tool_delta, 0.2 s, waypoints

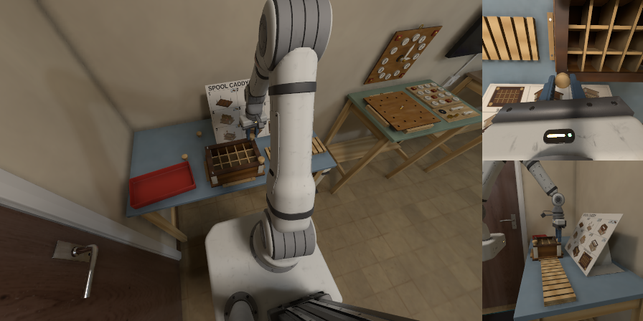R 51 622 567, 0 100 -1, -93 0 -36, 29. Base. Camera 738, 0 83 56, 100 0 0

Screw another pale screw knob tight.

R500500499500500496515
